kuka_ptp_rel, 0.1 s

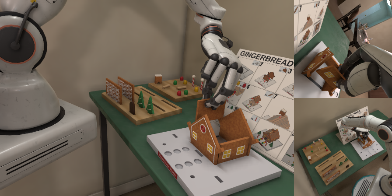R joints 21 32 96 -69 102 75, 445 -298 933, -39 13 -91, -49 -87 8, 3, tips 21 54 176, 34 78 178, 8 79 178, -14 60 80, -31 59 72. Torso joints 523. Base. Camera -154 -515 1181, 74 55 -37, 61 -80 3

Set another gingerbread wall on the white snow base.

PTP_REL {A1 -0.04, A2 1.10, A3 0.21, A4 0.53, A5 -1.36, A6 1.45}
GRIP(0.0)
